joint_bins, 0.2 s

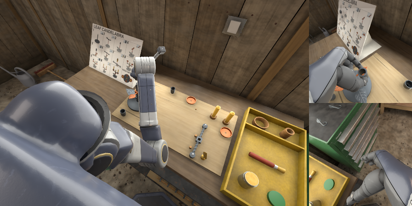R joints 82 5 -7 131 36 -110 35, 288 -406 204, 51 47 -72, 33 -88 -34, 96, tips 15 -12 123, 21 106 124, 4 106 125, -13 107 122, -28 104 102. L joints -11 31 45 105 -32 -82 44, 487 444 194, 41 -5 -91, -12 -99 0, 10, tips 15 -28 124, 15 -63 125, 7 -45 62, -10 -42 56, -22 -42 51. Torso joints 655. Base. Head 41 51. Camera 90 49 689, 47 41 -78, 66 -75 0

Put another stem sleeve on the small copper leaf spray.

128 128 128 128 128 128 128 255 128 128 128 128 128 128 128 128 128 128 128 128 128 128 128 141 133 131 143 130 115 111 0 128 128 128 128 128 128 128 128 128 128 128 128 128 128 128 128 128 128 128 128 128
